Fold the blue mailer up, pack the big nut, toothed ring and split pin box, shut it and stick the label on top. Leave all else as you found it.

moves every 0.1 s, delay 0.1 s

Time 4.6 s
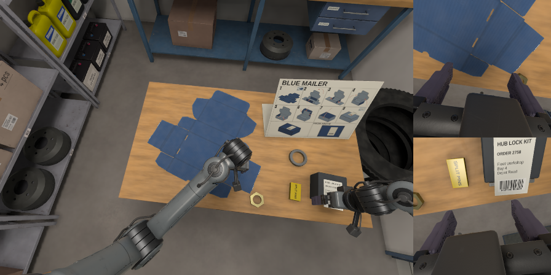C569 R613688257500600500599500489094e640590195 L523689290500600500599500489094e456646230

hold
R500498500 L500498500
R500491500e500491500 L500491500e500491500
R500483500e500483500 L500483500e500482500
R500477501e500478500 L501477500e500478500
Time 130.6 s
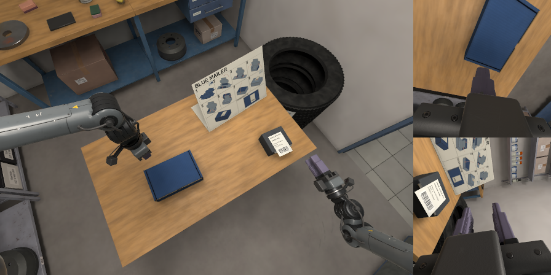C569 R606689301460509591496400508034e627612216 L443681301508599491565488425000e380580275

R500518500e500517500 L500518499e500518500
R500522500e499523500 L500522500e500521500
R500527500e496527500 L500526500e501524500
R500526500e496526500 L500526500e501524500
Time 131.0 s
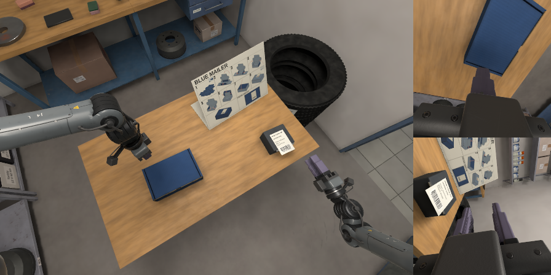C569 R606690301460509591496400508034e626614216 L443683300508599491565488425000e381580275

R500521499e500520500 L500521500e500520500
R500519500e501519500 L500519501e500519500
R500520500e500520500 L499520501e500520500
R500520500e500520500 L499520500e500520500
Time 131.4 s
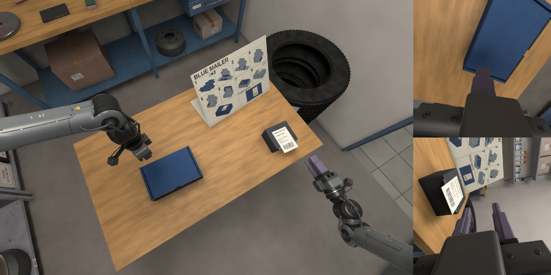C569 R606690301460509591496400508034e626614216 L443683300508599491565488425000e381580275

R500519500e501519500 L500518500e500519500
R500520500e500520500 L500519500e500520500
R500520500e500520500 L500520500e500520500
R500519500e501519500 L500520500e500520500
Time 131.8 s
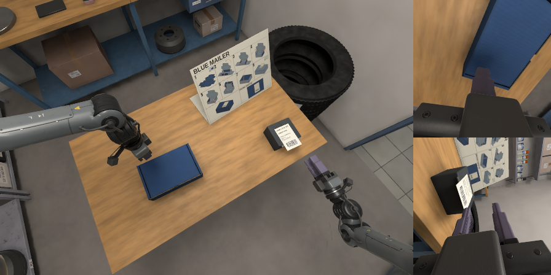C569 R606690301460509591496400508034e626613216 L443683300508599491565488425000e381579275

R500515500e504515500 L500515500e499518500
R500510500e505509500 L500509500e498513499
hold
hold
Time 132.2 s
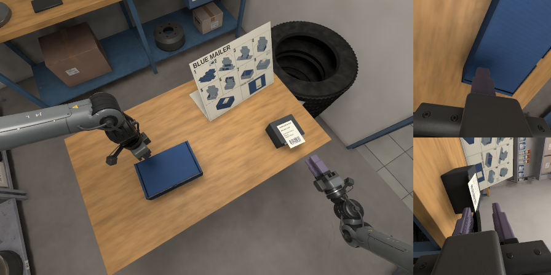C569 R606688301460509591496400508034e627612216 L443681300508599491565488425000e380579275

hold
hold
hold
R496507511
R492514521
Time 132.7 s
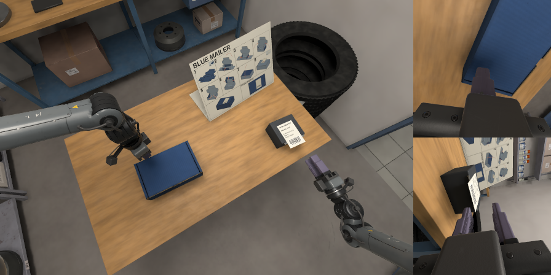C569 R606689301460509591496400508034e626614217 L443681300508599491565488425000e380579275

R489517526
R490517523
R494510513
hold
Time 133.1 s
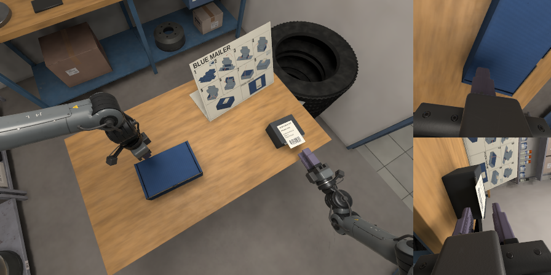C569 R602695311460509591496400508034e618621221 L443681300508599491565488425000e380579275

hold
hold
hold
hold
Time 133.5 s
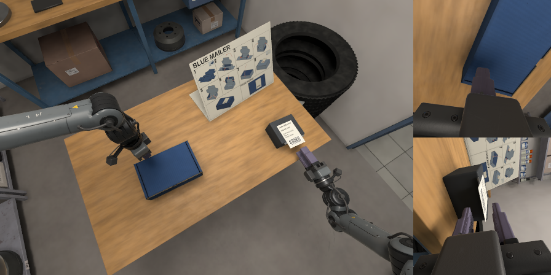C569 R602696312460509591496400508034e617622222 L443681300508599491565488425000e380579275

R497501508500499500500
R493502516500499500466
R491501519
R492501517
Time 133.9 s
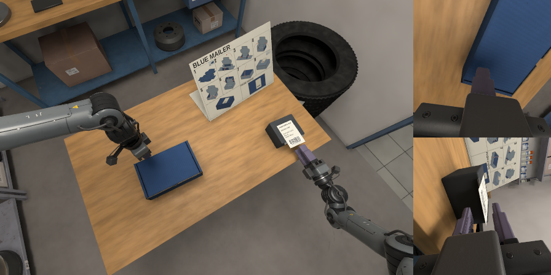C569 R600696315459509591496400508034e616623223 L443681300508599491565488425000e380579275

R496502510
R498501503
hold
hold
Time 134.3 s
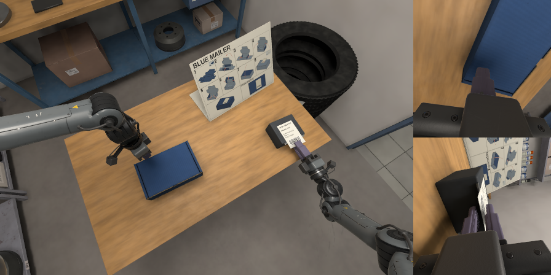C569 R598697320459509591496400508008e613624226 L443681300508599491565488425000e380579275

hold
hold
hold
R502497497
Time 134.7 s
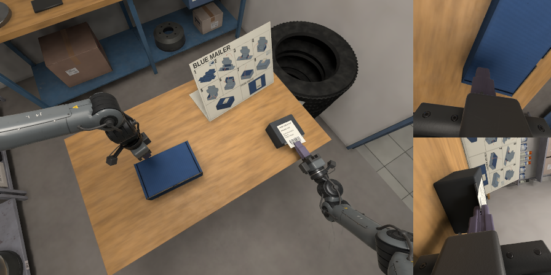C569 R598696320459507591497400507000e613625226 L443681300508599491565488425000e380580275

R503489494
R505479489
R503473486
R487474487e525469496
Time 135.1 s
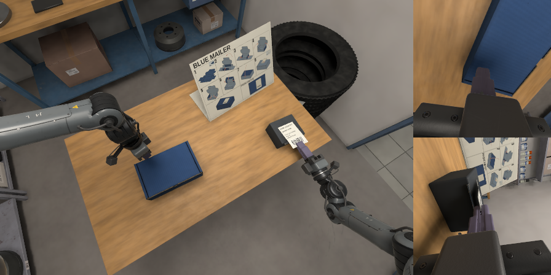C569 R599689317459509591496400508000e624614223 L443681300508599491565488425000e380579275

R467479486e516476500
R448487486
R437494486499499500500
R431498487
